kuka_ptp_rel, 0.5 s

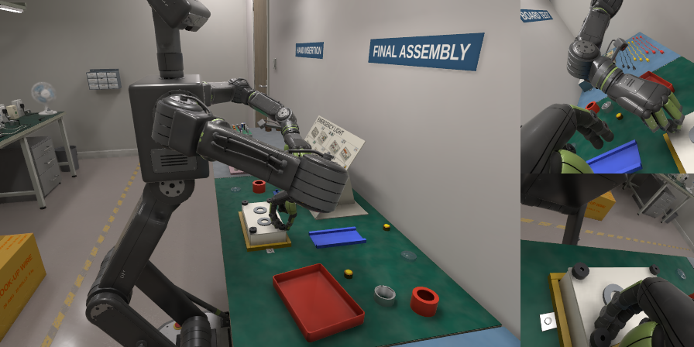R joints 73 41 -99 108 109 -63 -79, 308 -90 65, -1 0 -100, -71 70 0, 14, tips 14 32 124, 24 63 125, 6 61 125, -10 40 65, -21 40 58. L joints 86 53 -104 114 127 -30 -49, 382 56 176, -7 -34 -94, -14 93 -33, 61, tips 15 -9 125, 23 -85 126, 6 -84 125, -10 -40 66, -22 -39 60. Torso joints 459. Base. Camera 93 -901 564, 17 92 -37, 98 -18 -1

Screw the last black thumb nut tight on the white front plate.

R: PTP_REL {A1 -0.47, A2 10.27, A3 -3.53, A4 12.35, A5 -20.19, A6 21.12, A7 41.12}
R: GRIP(0.0)
R: SET_thumb({thumb_x 3.1, thumb_y 6.1, thumb_z -2.9})
R: SET_index({index_x -0.5, index_y -3.3, index_z -1.6})
R: SET_middle({middle_x -0.5, middle_y -3.2, middle_z -1.8})
R: SET_ring({ring_x 0.1, ring_y -0.3, ring_z -4.3})
R: SET_little({little_x 0.7, little_y 1.1, little_z -2.5})
L: PTP_REL {A1 0.04, A2 0.00, A3 0.07, A4 -0.06, A5 0.10, A6 -0.11, A7 -0.02}
L: GRIP(60.8)
